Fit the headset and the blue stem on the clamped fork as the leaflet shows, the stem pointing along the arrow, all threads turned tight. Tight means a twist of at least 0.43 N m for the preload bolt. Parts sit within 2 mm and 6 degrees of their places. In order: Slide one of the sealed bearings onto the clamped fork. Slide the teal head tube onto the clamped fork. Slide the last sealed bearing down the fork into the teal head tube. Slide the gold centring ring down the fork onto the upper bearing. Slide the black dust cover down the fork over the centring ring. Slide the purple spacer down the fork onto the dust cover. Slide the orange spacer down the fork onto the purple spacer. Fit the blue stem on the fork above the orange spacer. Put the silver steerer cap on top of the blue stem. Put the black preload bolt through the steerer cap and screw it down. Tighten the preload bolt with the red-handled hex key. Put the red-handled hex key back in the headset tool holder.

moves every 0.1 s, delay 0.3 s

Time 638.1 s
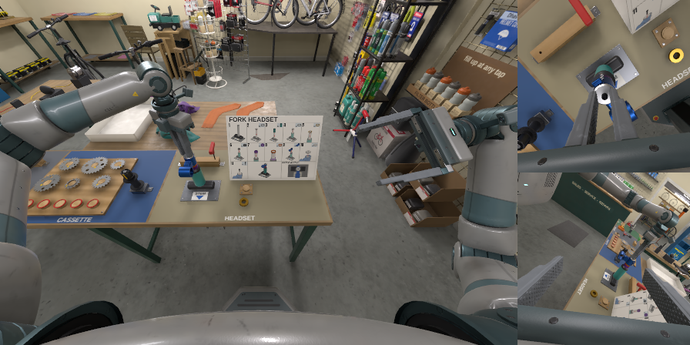C549 R566572325404527490480460589128e638615274 L433614368500600499594500466020e369557313 E500550

L500499499500430500500
L500499498500431500480
L500499499500445500500
L498499497500468500500
hold
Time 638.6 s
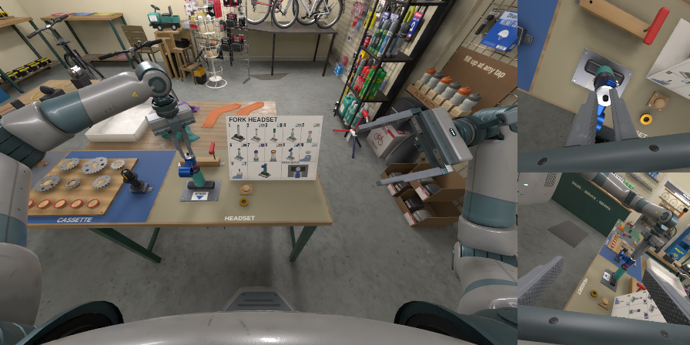C549 R566572325404527490480460589128e638615274 L433614368500600499575500566020e369558313 E500550

hold
L499499498499515501500
L499499498499538501500
L499499498500558501500
L498499498500567500500
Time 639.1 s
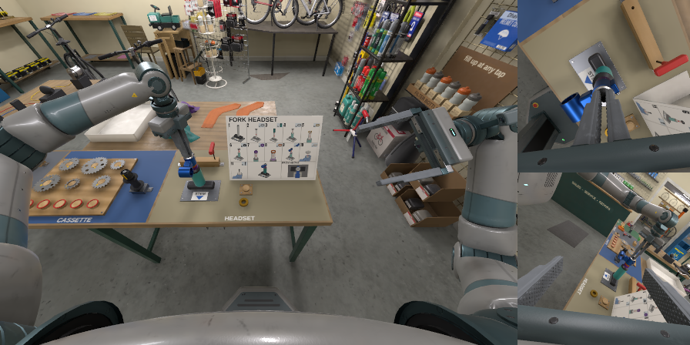C549 R566572325404527490480460589128e638615273 L433614368501600500535500594008e368559312 E500550

L498499497500570500500e502496502
L498499497500571500500
L498499497500571500500
L497499497500571501500
L497499497500571501500
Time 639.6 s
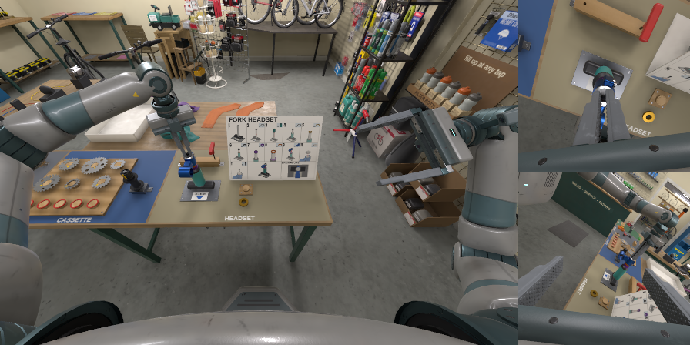C549 R566572325404527490480460589128e637615273 L433614368500600500591500542008e369559313 E500550

L497499497500571501500
L497499497500571501500
L496499497500571501500
L496499497500571501500e502495502
L496499498500571501500
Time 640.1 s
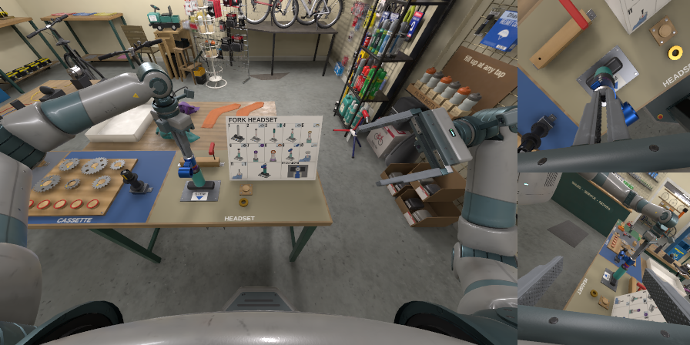C549 R566572325404527490480460589128e637615273 L433614368500600500581500441008e368558313 E500550

L496499498500571501500
L496499498500571501500
L496499499500571501500
L496499499500571501500
L496499499501571501500
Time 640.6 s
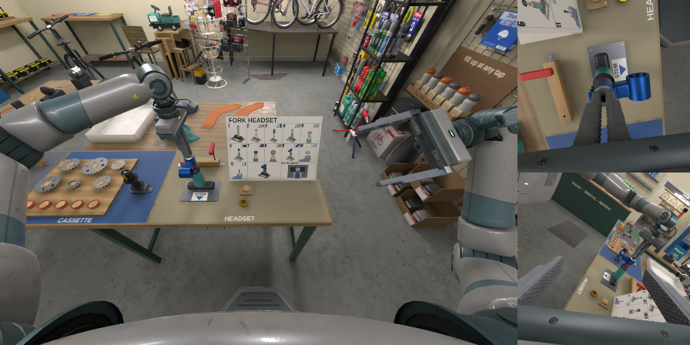C549 R566573325404527490480460589128e637616273 L433615368501600501488501401008e368557312 E500550

L496499499501571501500
L496498499501571501500
L496498500501571501500e502496502
L497498500501571501500e502496502
L497498500501558501500
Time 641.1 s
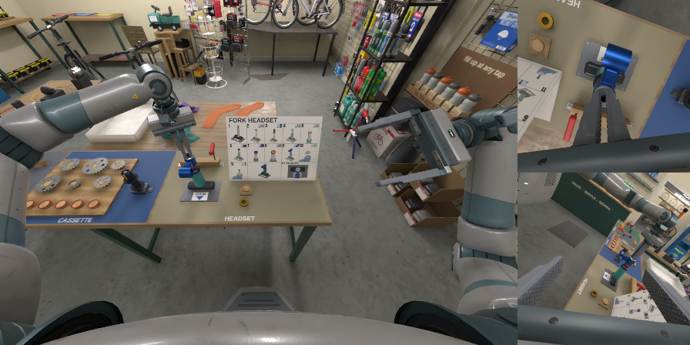C549 R566573325404527490480460589128e637616273 L433615368501600500407501463008e368557312 E500550

L497498500501535501500
hold
L498498500500505500500
hold
hold
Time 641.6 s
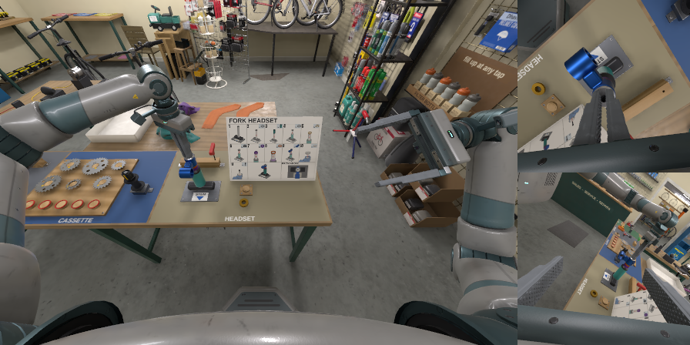C549 R566573325404527490480460589128e637616273 L433615368501600500413501550008e368557312 E500550

hold
L499499499500500500500
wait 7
L499499499500500500512
hold
hold
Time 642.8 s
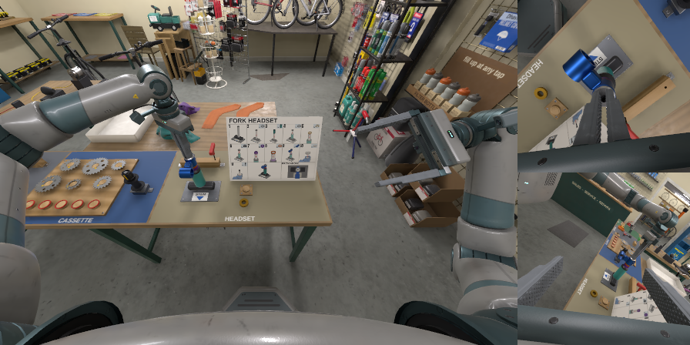C549 R566573325404527490480460589128e637616273 L433615368501600499415501553008e368557313 E500550

hold
L500499499501495500500
L499499499501475501500
L499499499501453501500
L499499499500438500500
L499499499500432500500
